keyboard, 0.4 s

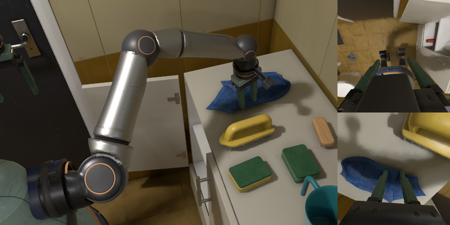R 160 813 751, 11 99 9, -84 14 -52, 34. L -459 602 642, 0 100 0, 98 0 21, 80. Camera 1686, -8 74 66, 99 11 0

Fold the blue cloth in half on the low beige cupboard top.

R> d2 f1 e1 x14
